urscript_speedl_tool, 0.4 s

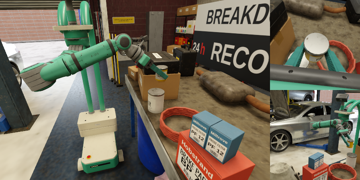R 143 257 721, 74 65 17, 23 0 -97, 58. Camera 1419, -1 43 90, 100 3 0

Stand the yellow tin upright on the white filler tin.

speedl(in_tool([-0.096, -0.138, 0.083, 0.04, 0.00, -0.05]), a=5)
rq_move(159)
